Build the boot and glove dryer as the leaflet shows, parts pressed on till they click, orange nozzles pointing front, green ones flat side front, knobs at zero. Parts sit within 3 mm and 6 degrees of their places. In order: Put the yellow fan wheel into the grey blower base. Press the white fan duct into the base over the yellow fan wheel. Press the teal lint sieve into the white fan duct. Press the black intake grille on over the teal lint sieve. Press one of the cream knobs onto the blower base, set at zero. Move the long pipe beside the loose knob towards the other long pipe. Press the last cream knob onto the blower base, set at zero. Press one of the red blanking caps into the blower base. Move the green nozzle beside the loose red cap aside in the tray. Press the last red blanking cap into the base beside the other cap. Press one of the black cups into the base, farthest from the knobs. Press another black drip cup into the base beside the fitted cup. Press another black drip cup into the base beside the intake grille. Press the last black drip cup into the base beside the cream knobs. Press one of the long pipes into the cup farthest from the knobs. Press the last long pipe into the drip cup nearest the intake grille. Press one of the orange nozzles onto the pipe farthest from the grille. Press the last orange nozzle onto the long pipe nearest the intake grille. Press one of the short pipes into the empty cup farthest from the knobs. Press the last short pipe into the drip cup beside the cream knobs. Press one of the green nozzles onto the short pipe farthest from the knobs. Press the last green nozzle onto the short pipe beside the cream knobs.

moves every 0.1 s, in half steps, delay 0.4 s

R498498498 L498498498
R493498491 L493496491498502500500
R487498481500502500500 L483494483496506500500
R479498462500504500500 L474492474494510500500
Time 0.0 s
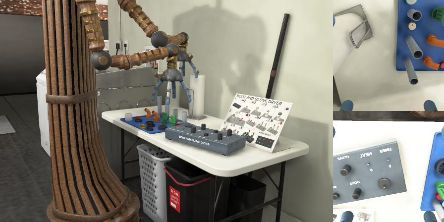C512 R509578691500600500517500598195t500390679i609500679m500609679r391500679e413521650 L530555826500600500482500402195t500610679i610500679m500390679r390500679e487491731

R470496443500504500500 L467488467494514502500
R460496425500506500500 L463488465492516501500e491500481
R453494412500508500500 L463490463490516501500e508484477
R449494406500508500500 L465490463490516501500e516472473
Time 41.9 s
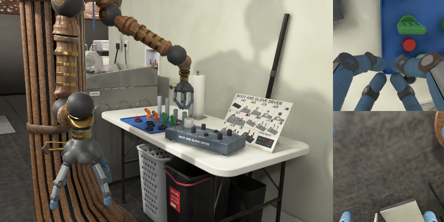C512 R437619474500600500557500582195t500390679i609500679m500609679r391500679e392572566 L530604765500600499402500518019t500520678i520500678m500481678r482500678e514514665

L496560530r499500500e485526533
L499566510e481528516
L500554500e484524505
L498536498e490516499
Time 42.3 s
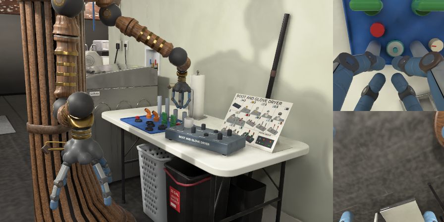C512 R437619475500600500557500582195t500390679i609500679m500609679r391500679e392572566 L527608786500600499402500518022t500521679i521500678m500480678r480500679e516517686

L498516498e494508498
L500502498502500500500e498502496
L500498498e500500496
hold
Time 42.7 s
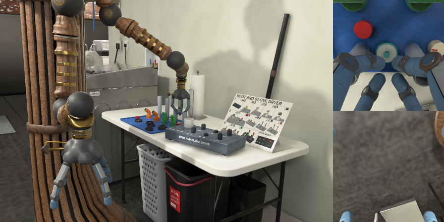C512 R437619475500600500557500582195t500390679i609500679m500609679r391500679e392572566 L527621791500600499402500518022t500521679i521500679m500480679r479500679e512522692

hold
hold
L498498498
hold
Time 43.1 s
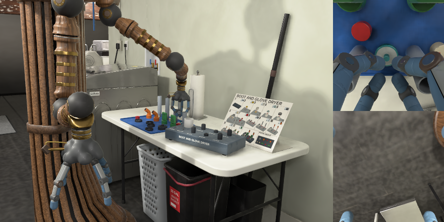C512 R437619475500600500557500582195t500390679i609500679m500609679r391500679e392572566 L527623790500600500402500518022t500521679i521500679m500480679r479500679e512523692

L498498498
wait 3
L500514498
L500532496
L498540498
L496538500e491512509
L498532500500500498500
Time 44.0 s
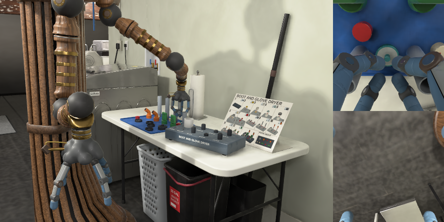C512 R437619474500600500557500582195t500390679i609500679m500609679r391500679e392572566 L527623790500600500402500518022t500521679i521500679m500480679r479500679e512523692

L498522500
L498510500
hold
hold
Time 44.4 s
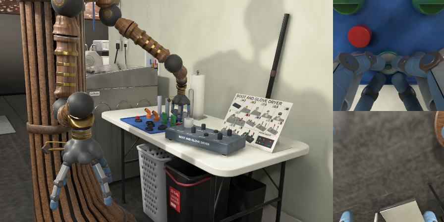C512 R437619475500600500557500582195t500390679i609500679m500609679r391500679e392572566 L527631789499600500402499518022t500521679i521500679m500480679r479500679e510526693

Lt500498500i498500500m500502500r502500500
Lt500496500i496500500m500504500r504500500
Lt500496500i496500500
Lt500496500i496500500m500504500r504500500
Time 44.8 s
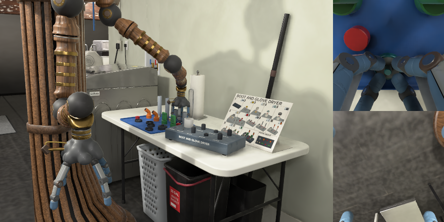C512 R437619474500600500557500582195t500390679i609500679m500609679r391500679e392572566 L527634790500600500402500518021t500521679i521500678m500480678r479500678e509527694

Lt500496500i496500500m500504500r504500500
Lt500496500i496500500m500504500r504500500
Lt500498500i496500500m500502500r504500500
Lt500501500i501500500m500499500r502500500
Lt500497498i496500497m500505497r504500497
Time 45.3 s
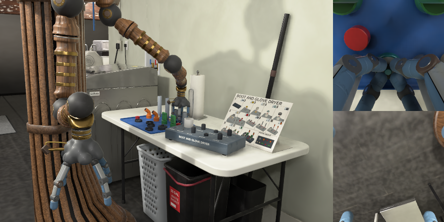C512 R437619474500600500557500582195t500390679i609500679m500609679r391500679e392572566 L527634790500600500402500518013t500516678i516500678m500484678r483500678e509527694

Lt500494497i492500496m500509496r507500496
Li492500496m500508496
hold
hold
L498490500
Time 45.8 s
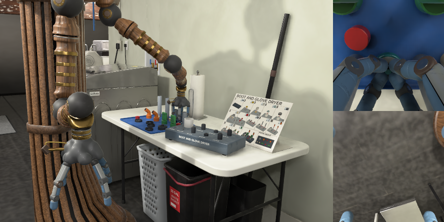C512 R437619474500600500557500582195t500390679i609500679m500609679r391500679e392572566 L527634790500600500402500518009t500514679i515500679m500485679r486500679e509527694

L498472500
L498448500e515478485
L498426498e521470484
L498406498e524464480
L498398496e524460478
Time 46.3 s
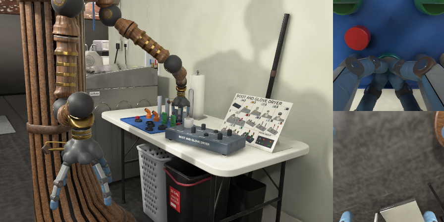C512 R437619475500600500557500582195t500390679i609500679m500609679r391500679e392572566 L527633790500600500402500518007t500513679i514500679m500486679r487500678e509527694

L499404486e522462472
L502422472500500500500e517468459
L504450446502500498500e505482436
L508472420502500498500e495488411
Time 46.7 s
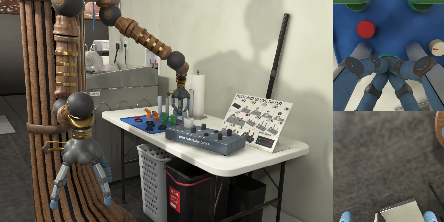C512 R437619474500600500557500582195t500390679i609500679m500609679r391500679e392572566 L527615789501600500402501518007t500513679i514500679m500486679r487500678e513521690

L508486402504500498500e484494396
L509492392504500496500e477492388
L511494391504500496500e471490387
L511494391502500496500e465488391
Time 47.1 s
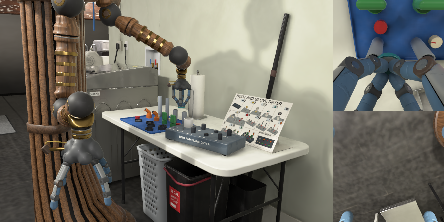C512 R437619475500600500557500582195t500390679i609500679m500609679r391500679e392572566 L528601780502600502402502518007t500513679i514500679m500486679r487500678e516515680

L509496392502500498500e458486394
L511496393504502498500e454482398
L511496393504502496500e450478400
L511496393502500496500e445476405
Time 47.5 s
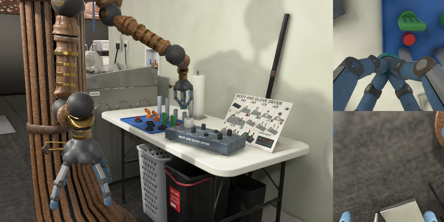C512 R437619474500600500557500582195t500390679i609500679m500609679r391500679e392572566 L531599757505600506402504518007t500513679i514500679m500486679r487500678e511513655

L511496395502500496500e441474411
L510498396504500496500e438472417
L509506408e442478429
L506512426502500498500e452486448
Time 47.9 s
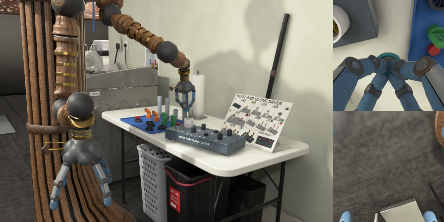C512 R437619474500600500557500582195t500390679i609500679m500609679r391500679e392572566 L533598733508599509402507519007t500513679i514500679m500486679r487500678e500509632

L504520454e468496469
L502522476e483504489
L500514494e494504498
Le498500498
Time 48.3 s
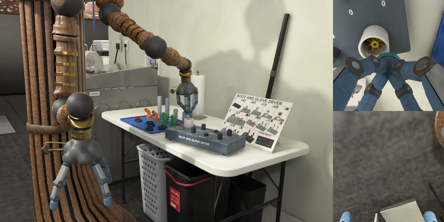C512 R437619474500600500557500582195t500390679i609500679m500609679r391500679e392572566 L536599711511599512402508519007t500513679i514500679m500486679r487500678e487504613

L498500502
hold
L498500502500500498500
hold
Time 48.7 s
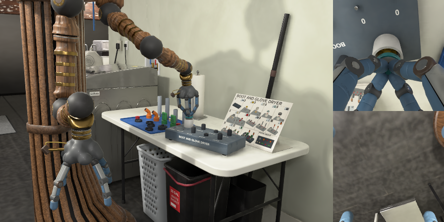C512 R437619474500600500557500582195t500390679i609500679m500609679r391500679e392572566 L536603706511599513402509519007t500513679i514500679m500486679r487500678e482504609

L498502502
L500506502502500498500
L500510502
L498510502502500498500
L496506500
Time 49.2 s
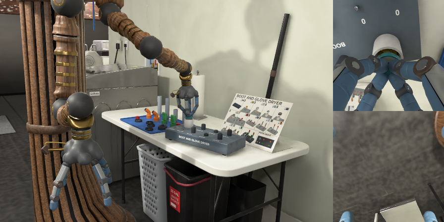C512 R437619474500600500557500582195t500390679i609500679m500609679r391500679e392572566 L536603706512598513402509519007t500513679i514500679m500486679r487500678e482504609

L492502495
L494502498496500502500
L500502504489500507500
L504506506487500511500
